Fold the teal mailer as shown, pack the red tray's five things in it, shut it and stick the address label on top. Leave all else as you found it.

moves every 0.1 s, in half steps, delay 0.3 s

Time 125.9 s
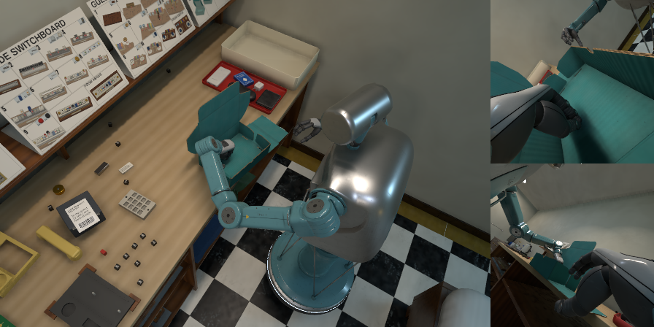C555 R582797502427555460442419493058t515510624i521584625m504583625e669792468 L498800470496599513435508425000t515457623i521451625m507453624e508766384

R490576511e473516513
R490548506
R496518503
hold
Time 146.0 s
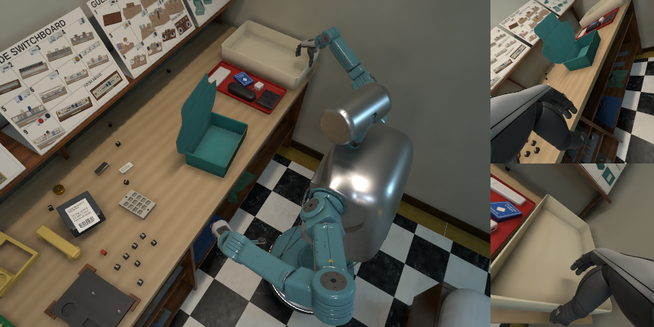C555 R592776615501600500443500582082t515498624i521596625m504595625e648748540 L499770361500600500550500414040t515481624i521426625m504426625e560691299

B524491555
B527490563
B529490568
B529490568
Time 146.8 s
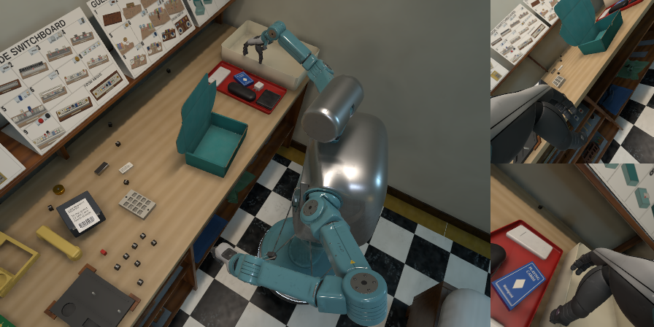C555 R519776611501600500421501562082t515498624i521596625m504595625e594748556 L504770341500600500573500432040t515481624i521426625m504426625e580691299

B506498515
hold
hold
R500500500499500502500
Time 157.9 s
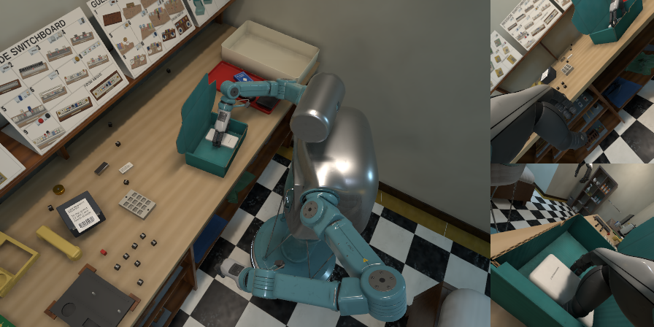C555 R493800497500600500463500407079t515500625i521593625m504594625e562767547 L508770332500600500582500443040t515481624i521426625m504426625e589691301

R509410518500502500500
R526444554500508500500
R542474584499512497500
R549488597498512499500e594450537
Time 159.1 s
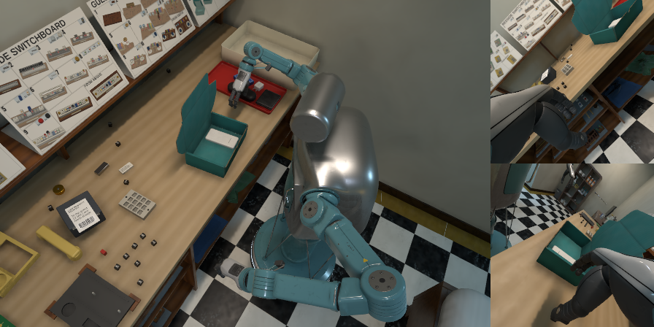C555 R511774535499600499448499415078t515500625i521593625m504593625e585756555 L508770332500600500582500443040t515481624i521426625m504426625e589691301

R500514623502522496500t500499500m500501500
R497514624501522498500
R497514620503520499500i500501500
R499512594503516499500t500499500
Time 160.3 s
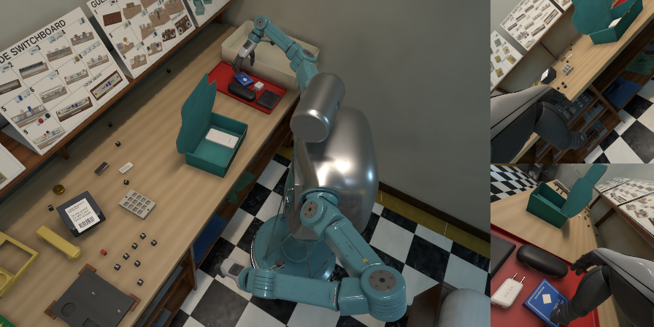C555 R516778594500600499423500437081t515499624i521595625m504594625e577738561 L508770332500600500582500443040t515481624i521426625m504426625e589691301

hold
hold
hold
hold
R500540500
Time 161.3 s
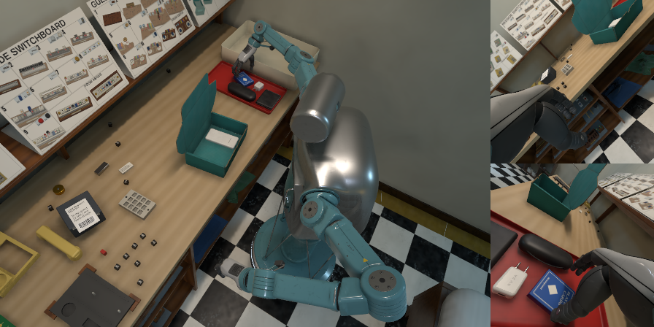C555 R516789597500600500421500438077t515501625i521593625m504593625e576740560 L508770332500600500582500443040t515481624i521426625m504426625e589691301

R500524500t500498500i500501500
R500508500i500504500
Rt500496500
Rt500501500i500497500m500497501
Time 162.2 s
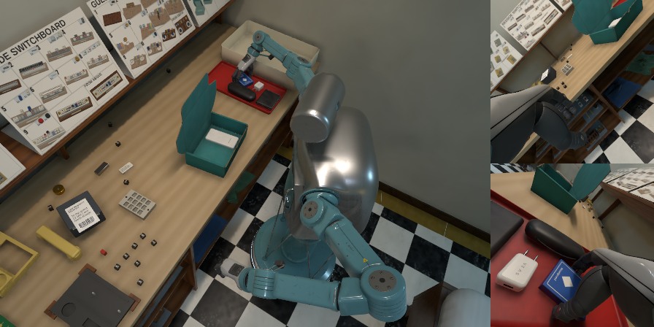C555 R516800597500600500421500439072t515503625i521589625m504591625e574747558 L508770332500600500582500443040t515481624i521426625m504426625e589691301

Rt501520498i499490499m500497499
Rt501522498i499488499m500495499
R500498500t501523497i499485498m500493499
R500480500m500492499
R499456497
R501436489
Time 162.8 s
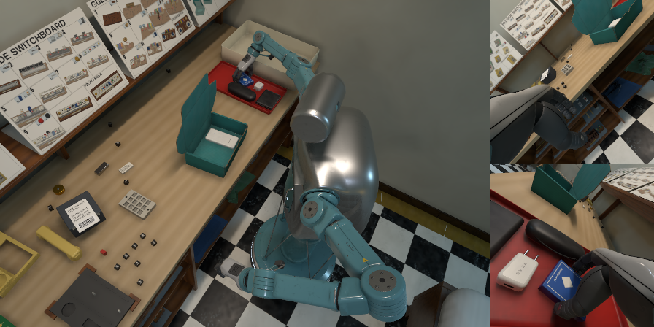C555 R516800597500600500421500439061t515509625i521584625m504585625e574747558 L508770332500600500582500443040t515481624i521426625m504426625e589691301

R498426477
R499420466
R500422464
R503452477
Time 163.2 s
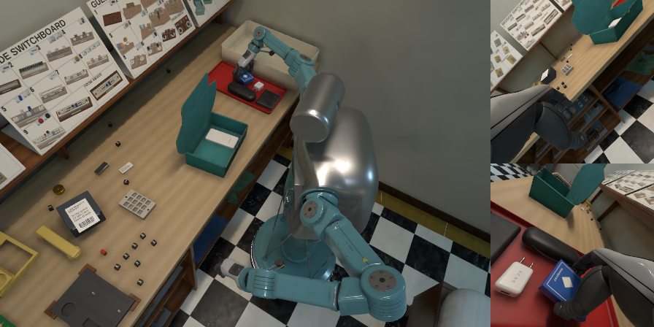C555 R516792596500600500421500439060t515509624i521584625m504585625e577743560 L508770332500600500582500443040t515481624i521426625m504426625e589691301

R502482492
R500498500
hold
hold
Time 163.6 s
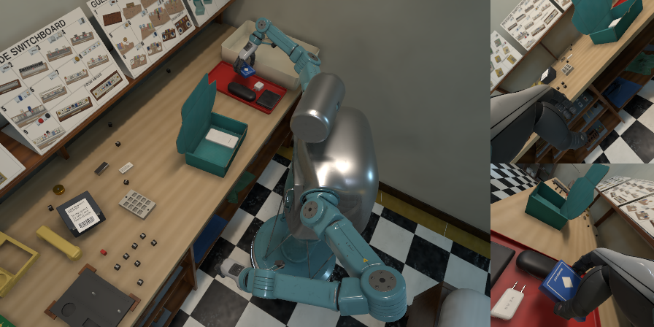C555 R516777589500600500421500439060t515509624i521584625m504584625e583742560 L508770331500600500582500443040t515481624i521426625m504426625e589691301

R499496445500486500500
R498494389500474500500
R502492369500470500500e531548484
R502492369498470499500
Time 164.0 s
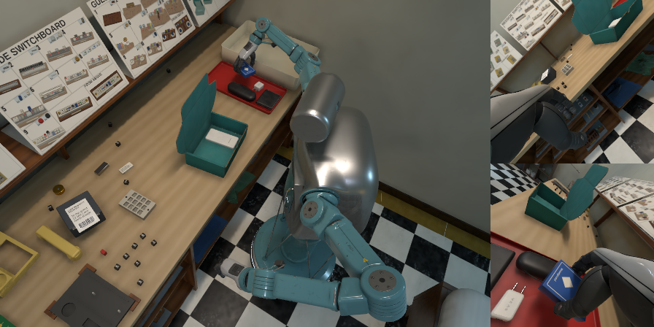C555 R516777589500600500421500439060t515509624i521584625m504584625e583741560 L508770332500600500582500443040t515481624i521426625m504426625e589691301

R499492369498470499500
R494494371497472501500
R484496377497478501500
R473498385497482501500
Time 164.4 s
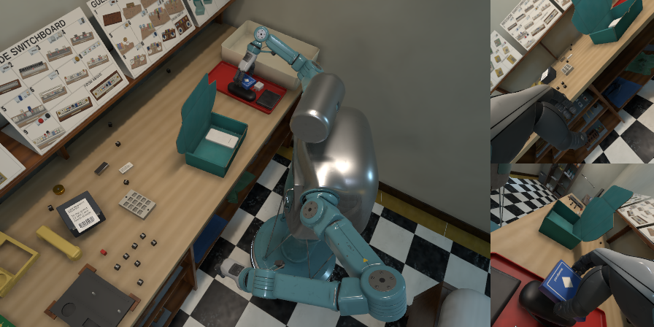C555 R516776567500600501433501425060t515508624i521584625m504584625e589751557 L508770332500600500582500443040t515481624i521426625m504426625e589691301

R463500391497488501500e475466514
R461502397497492501500e470448518
R468504418497494501500
R476502441497496501500
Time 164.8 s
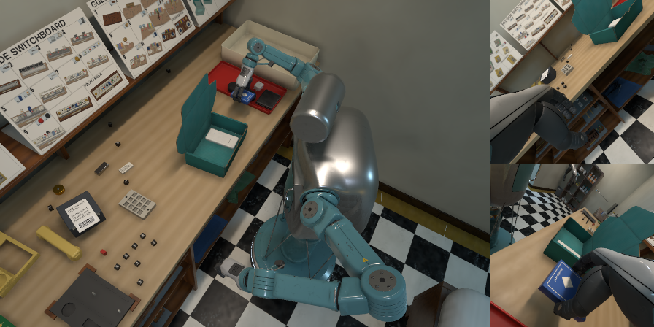C555 R513775538500600501450501414060t515508624i521584625m504584625e587752557 L508770332500600500582500443040t515481624i521426625m504426625e589691302

R480500452497498501500
R480500452497496501500
R475500447e460334500
R470502440499498502500e436350481
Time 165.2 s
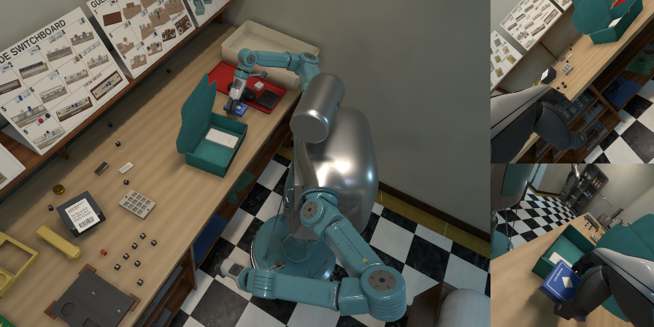C555 R506775520501600501454501411060t515508624i521584625m504584625e581740560 L508770332500600500582500443040t515481624i521426625m504426625e589691302

R465506424499496502500e421394471
R459504414499496502500
R458504402499494502500
R456504397499494502500
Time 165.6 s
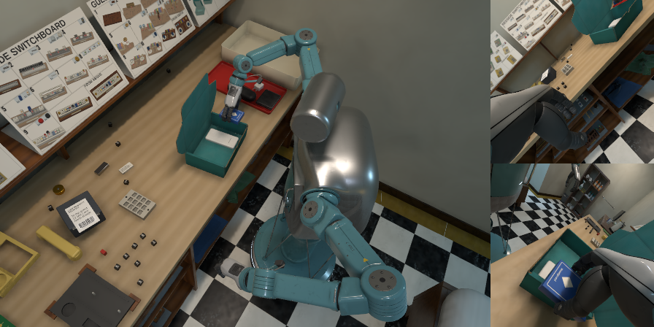C555 R502775508501600501456501410060t515508624i521584625m504584625e572711559 L508770332500600500582500443040t515481624i521426625m504426625e589691301

R456506397497494501500
R463516414497494501500
R472530436
R484550465
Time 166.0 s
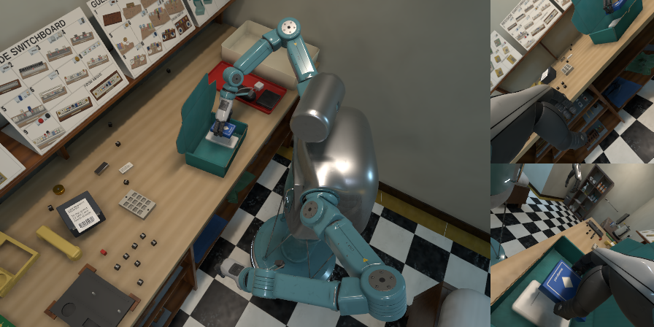C555 R493777488501600501460501408060t515508624i521584625m504584625e551697549 L508770332500600500582500443040t515481624i521426625m504426625e589691302

R493566487498500504500
R498572499
R499570502
R498554499
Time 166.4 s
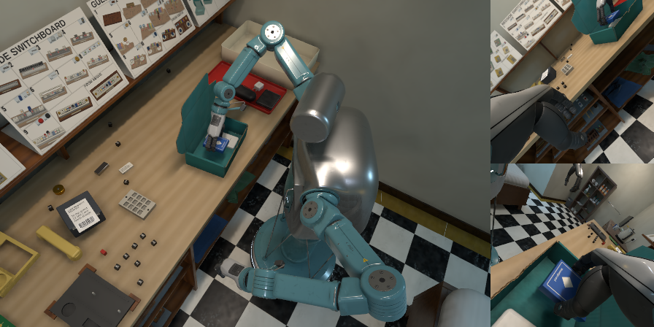C555 R487781474501600501463501407060t515508624i521584625m504584625e536696539 L508770332500600500582500443040t515481624i521426625m504426625e589691302

R500536500500500500500
R500518500
hold
hold
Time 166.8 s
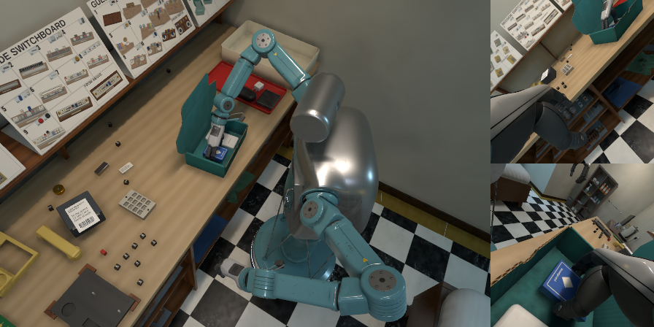C555 R487798473500600500463500407060t515508624i521584625m504584625e530704538 L508770332500600500582500443040t515481624i521426625m504426625e589691301

Rt501518498i500488499m501495499
Rt500507500i500496500m500498500
Rt500499500i500501500m500501500
Rt500499500
Rt500499500i500502500m500502500
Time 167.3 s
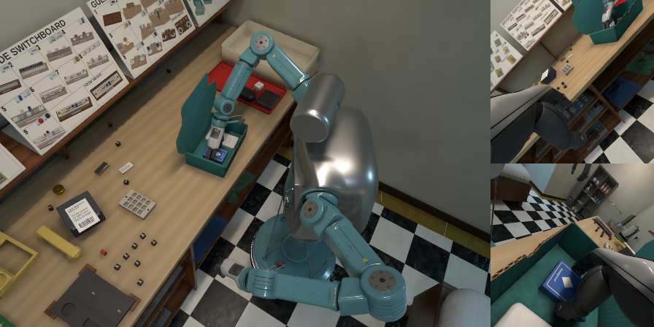C555 R487800473500600500463500407061t515508624i521583625m504584625e529706538 L508770332500600500582500443040t515481624i521426625m504426625e589691301

Rt500498500i500502500m500503500
Rt500496500i500506500m500506500
Rt500495500
Rt500497500
hold
R500496500t501501500
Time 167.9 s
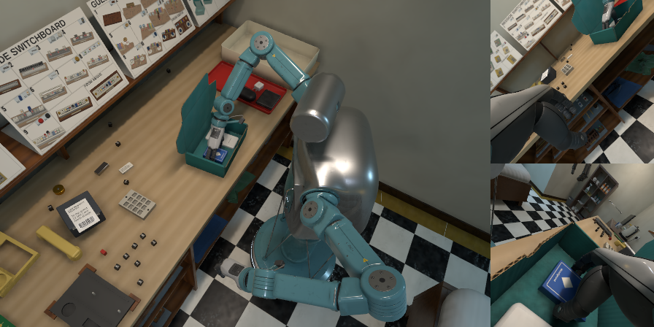C555 R487800473500600500463500407067t515505624i521586625m504587625e529706538 L508770332500600500582500443040t515481624i521426625m504426625e589691301

R500460500
R500418500
R501398503
R503402508
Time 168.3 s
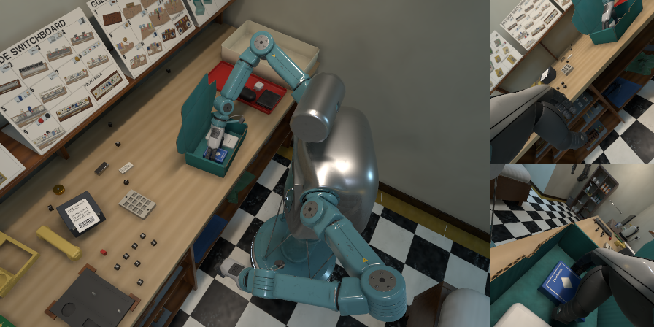C555 R487800473500600500463500407075t515502624i521591625m504591625e529705538 L508770332500600500582500443040t515481624i521426625m504426625e589691301

R516432540
R531464575500502500500
R541484600500504500500e596530563
R546492611e606548561
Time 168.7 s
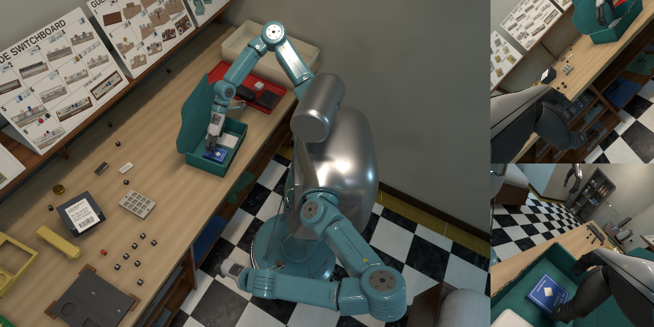C555 R487778475499600500463500407074t515502624i521591625m504592625e538697541 L508770331500600500582500443040t515481624i521426625m504426625e589691301

R547498614501502498500
R547498614501504498500
R547498614
R547498614
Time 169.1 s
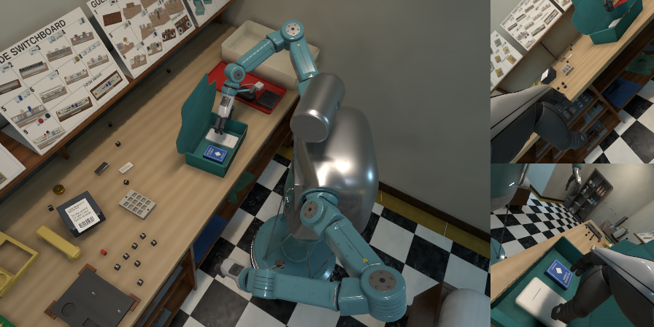C555 R496774497499600500461499408074t515502624i521591625m504592625e558703554 L508770332500600500582500443040t515481624i521426625m504426625e589691301

R545500613502502496500e561654491
R547502614502504496500e543602482
R544502617504506497500e535556484
R534504618504506497500t500499500i500501500
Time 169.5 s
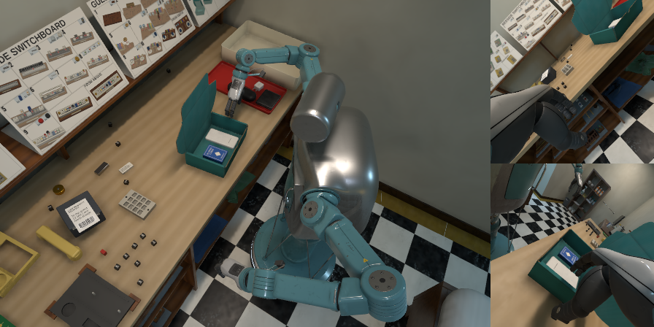C555 R506773521499600499459498409074t515502624i521591625m504592625e580732561 L508770332500600500582500443040t515481624i521426625m504426625e589691301

R519512620504508497500
R506518620502510496500i500501500m500501500
R496520622501512498500t500499500
R490520616503512499500
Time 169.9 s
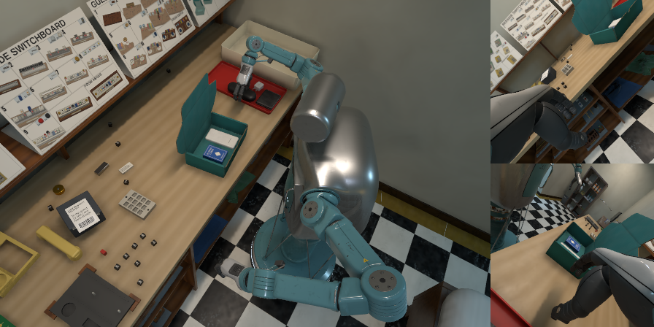C555 R514774546499600499456499410074t515502624i521592625m504592625e588748558 L508770332500600500582500443040t515481624i521426625m504426625e589691301

R493514580504508500500
hold
R499502506503502499500
hold
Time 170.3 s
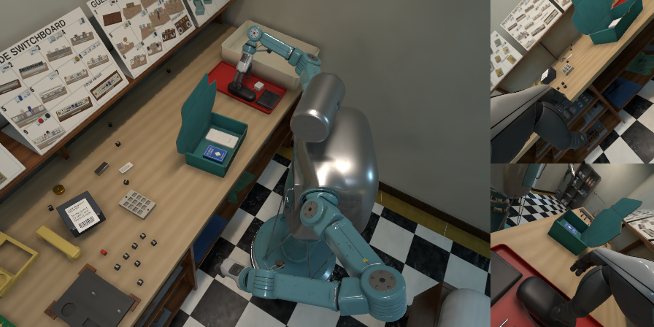C555 R514778570500600498449498414076t515501624i521592625m504592625e584743560 L508770332500600500582500443040t515481624i521426625m504426625e589691301

hold
R506530505t500503500i500497500m500497500e509512496
R514558507t500504500m500498500e512522495
R512556506500502500500t500511500i500493500m501496500e512522495
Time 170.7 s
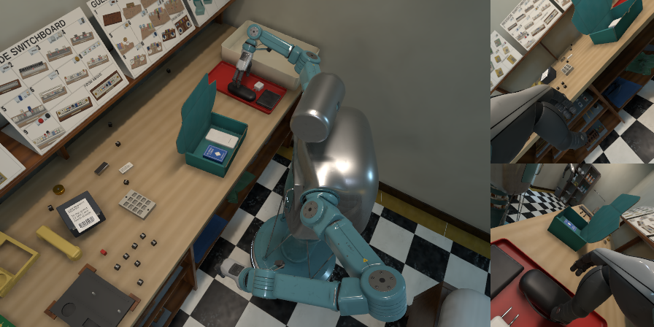C555 R514779572500600499448500415076t515501624i521592625m504592625e583741560 L508770332500600500582500443040t515481624i521426625m504426625e589691301

R507540504t500502500i500498500m500499500
R502530501i500501500m500499500
R500524500i500502500
R500524500t500498500
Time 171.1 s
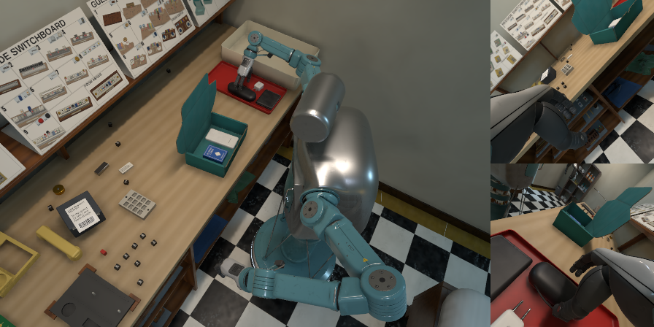C555 R516788573500600499447500415065t515508624i521587625m504589625e585744559 L508770332500600500582500443040t515481624i521426625m504426625e589691301

R500524500
R500524500
R499524502
R501518503
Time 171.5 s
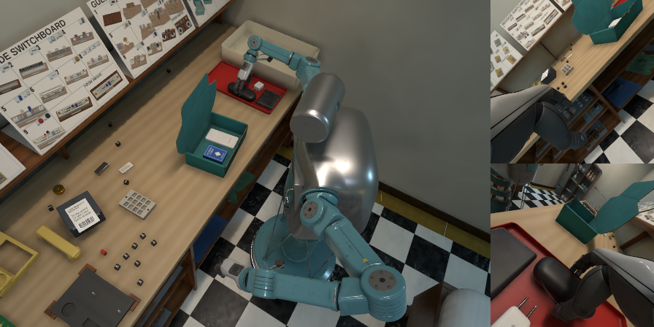C555 R516794573500600500447500415069t515505624i521589625m504589625e585746559 L508770332500600500582500443040t515481624i521426625m504426625e589691302

hold
hold
Rt500504500i500497500m500499500
Rt500513500i500492500m500496500
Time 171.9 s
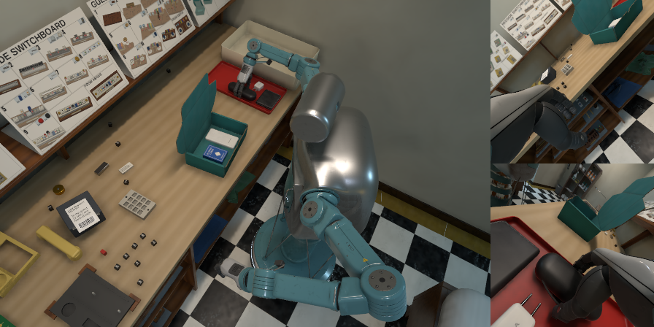C555 R516798573500600500447500415071t515504624i521589625m504590625e584747558 L508770332500600500582500443040t515481624i521426625m504426625e589691302

Rt501521499i500487500m500493500
Rt501523499i500485500m500492500
R500496500t501523498i500484499m500491499
R498476499t501521498i500484499m500490499
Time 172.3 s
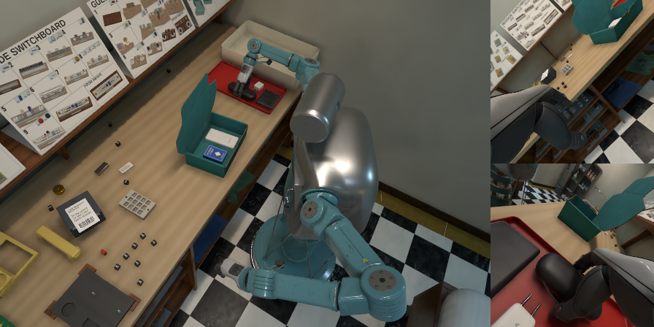C555 R516798573500600500447500415069t515505624i521589625m504589625e584747558 L508770332500600500582500443040t515481624i521426625m504426625e589691301

R499454497t501516498i499482498m500489498
R500436487
R501426476
R501422467
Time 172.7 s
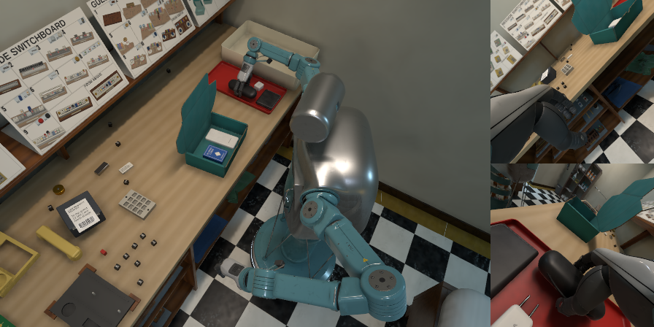C555 R516795573500600500447500415054t515516624i521585625m504585625e585747559 L508770332500600500582500443040t515481624i521426625m504426625e589691301

R500424464
R500452478
hold
hold
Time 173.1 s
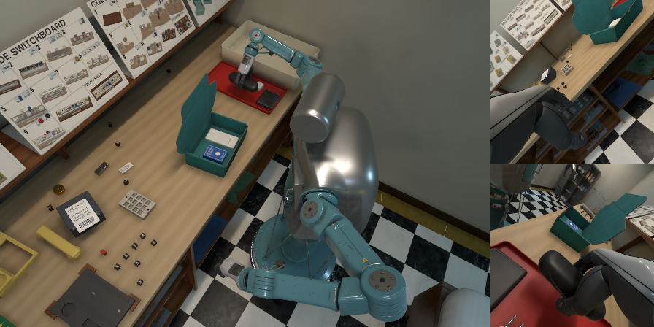C555 R516779568500600500447500415054t516515624i521584625m504584625e586745559 L508770332500600500582500443040t515481624i521426625m504426625e589691302

R500500500
R500498491500496500500
R501492446500474500500e499492502
R499488401500452500500e493480505
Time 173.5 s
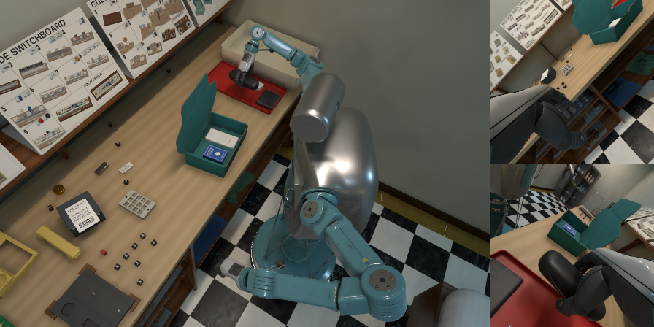C555 R516775566500600500447500415053t516515624i521584625m504584625e586745559 L508770332500600500582500443040t515481624i521426625m504426625e589691301

R490488383500448500500
R481492384500456500500
R468498391497468501500
R461502397497478501500
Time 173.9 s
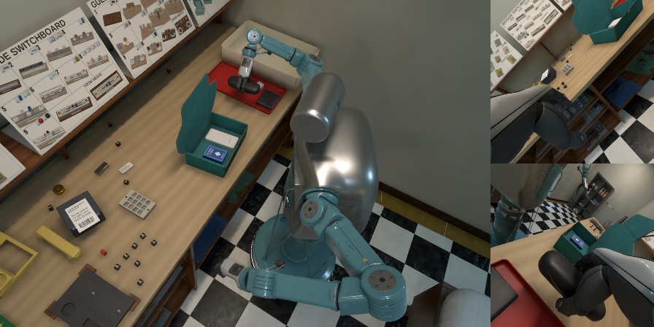C555 R516773552500600500468500405053t516515624i521584625m504584625e586743559 L508770332500600500582500443040t515481624i521426625m504426625e589691301

R458504402497484501500e443374498
R454506405499488502500t499515498e428382483
R451506403499488502500e415408472
R452506401497486501500
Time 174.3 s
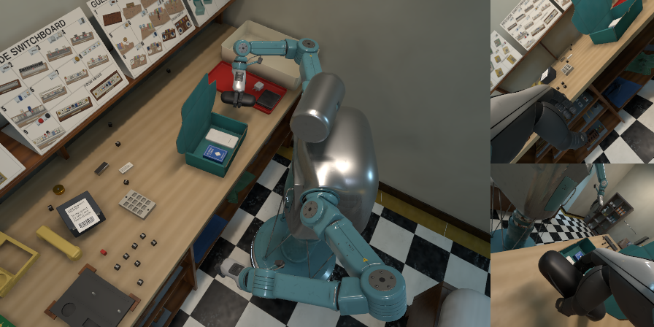C555 R509773528500600501490501401053t516515624i521584625m504584625e578727561 L508770332500600500582500443040t515481624i521426625m504426625e589691301

R452506401497486501500
R454510409499488502500
R468524434499490502500
R482540464e463522490
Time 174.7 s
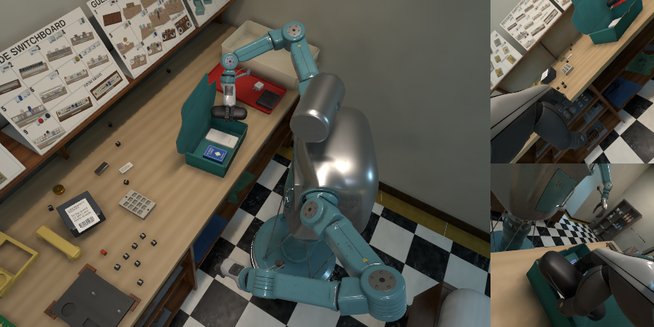C555 R500774510501600501499501400053t514515623i521583625m504584625e560705556 L508770332500600500582500443040t515481624i521426625m504426625e589691301

R491550486
R496556498t502515499i500484498
R500558500
R500554500499500502500
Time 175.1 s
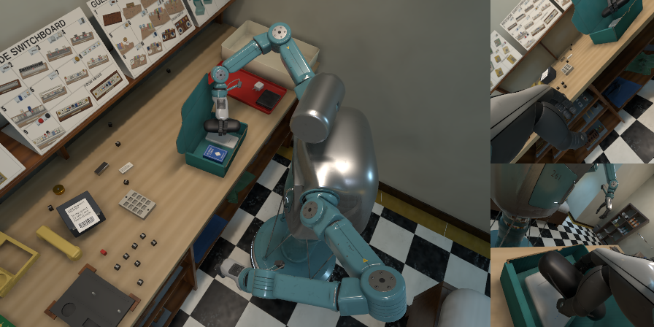C555 R493781495501600501506501400053t514515623i521583625m504584625e545703549 L508770332500600500582500443040t515481624i521426625m504426625e589691302

R499532502
R500510500
hold
hold
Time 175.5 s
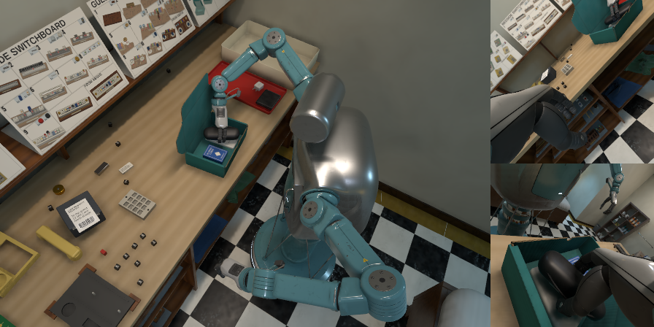C555 R493792495500600500506500400053t515515624i521583625m504584625e542709549 L508770332500600500582500443040t515481624i521426625m504426625e589691302

hold
R500504500
R500508500
R500510500
R500512500
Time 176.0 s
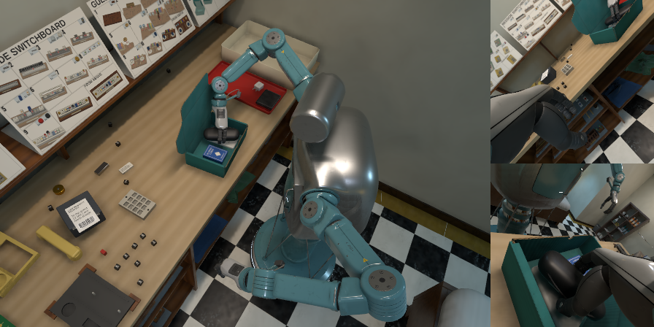C555 R493793495500600500506500400053t515515624i521583625m504584625e542710549 L508770332500600500582500443040t515481624i521426625m504426625e589691302

R500512500
R500510500
Rt502517498i499483498m501489498
R500500500t501515497i500488498m500493500
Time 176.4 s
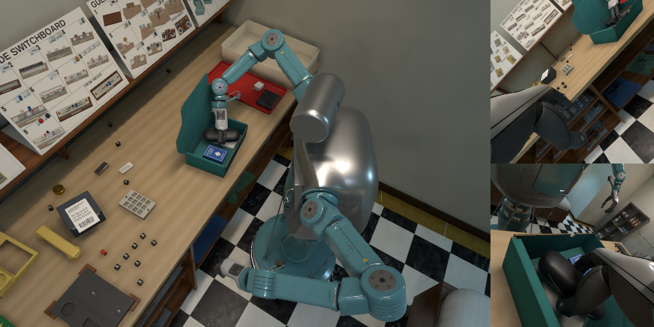C555 R493796495500600500506500400053t515515624i521583625m504584625e541711549 L508770332500600500582500443040t515481624i521426625m504426625e589691301

Rt501512497
Rt500511498
Rm500495499
hold
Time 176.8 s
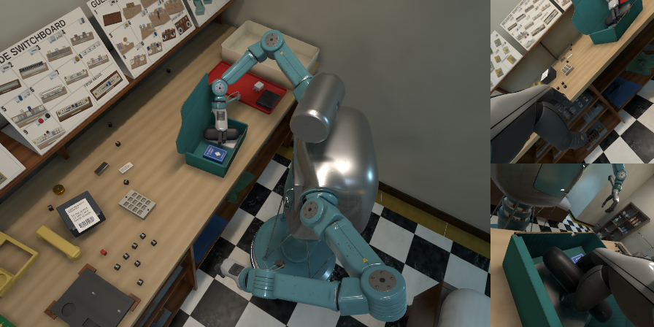C555 R493796495500600500506500400031t516527622i521573624m504574624e541711549 L508770332500600500582500443040t515481624i521426625m504426625e589691301

hold
Rt501509499i499490499
R499498502t501504500i500495500m500498500
Rt500501500i501500500m500501500
R500498500t500500499i500501500
R500496500t500499500m500502500
Rt500499500i499501500m500502500
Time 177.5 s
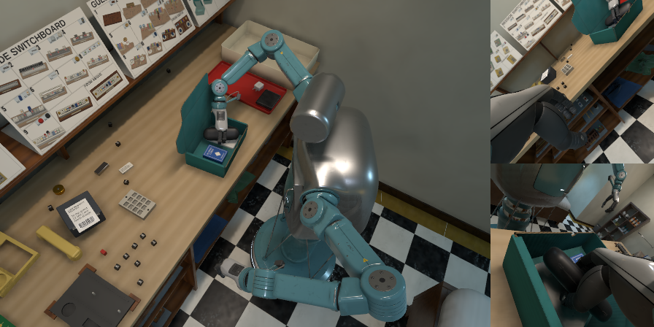C555 R493796495500600500506500400032t515527623i521574625m504574625e541711549 L508770332500600500582500443040t515481624i521426625m504426625e589691301

Rt500498500i500502500m500503500
Rt500487501i500509500m500509500
Rt500482501i500512500m500509500
Ri500512500m500506500
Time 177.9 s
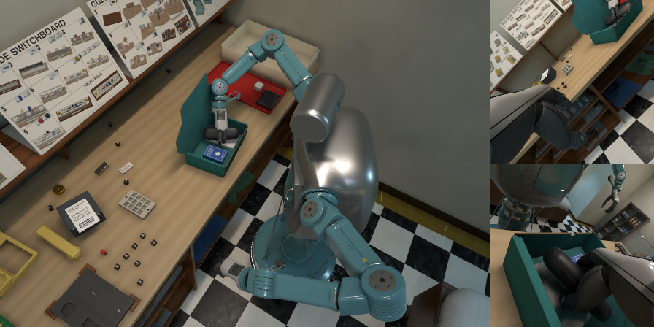C555 R493796495500600500506500400037t515524623i521576625m504576625e541711549 L508770332500600500582500443040t515481624i521426625m504426625e589691302

Rt500493500i500504500
Rt500499500i500497500
Rt500499500i500498500m500503500
Rt500496500i500502500m500505500
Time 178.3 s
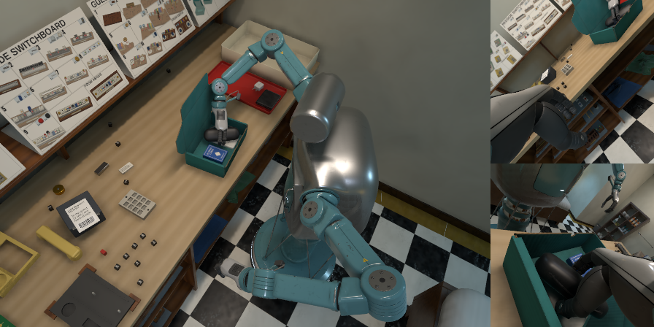C555 R493796495500600500506500400062t515509624i521588625m504585625e541711549 L508770332500600500582500443040t515481624i521426625m504426625e589691302

hold
hold
hold
hold
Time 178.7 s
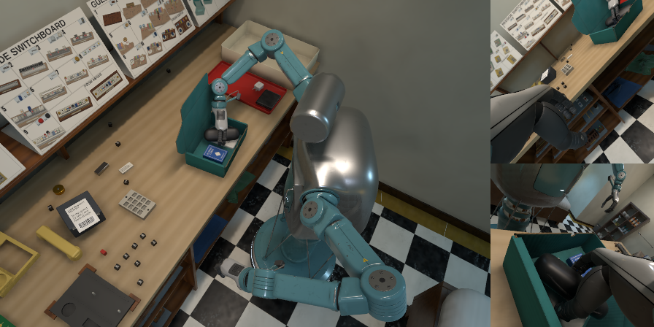C555 R493796495500600500506500400066t515506624i521588625m504588625e541711549 L508770332500600500582500443040t515481624i521426625m504426625e589691301

R500492500
R500458500
R500422500
R505412507500504500500
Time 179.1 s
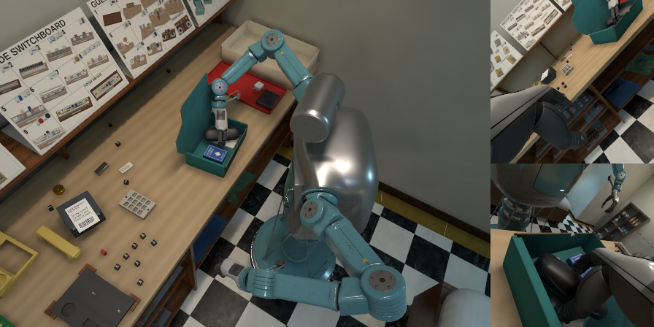C555 R493796495500600500506500400071t515504624i521590625m504590625e541711549 L508770332500600500582500443040t515481624i521426625m504426625e589691301

R511420522500510500500
R528450559501528498500
R543478592501546498500
R547492596500548500500
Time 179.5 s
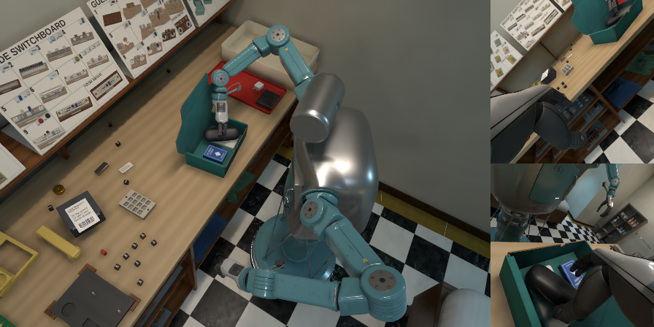C555 R493782496499600500505500400071t515504624i521590625m504590625e546706550 L508770332500600500582500443040t515481624i521426625m504426625e589691302

R543496587500542500500
R540498584501542498500e599656513
R544498594501548498500e585674487
R552498605501556498500t501498500i500502500m500502500
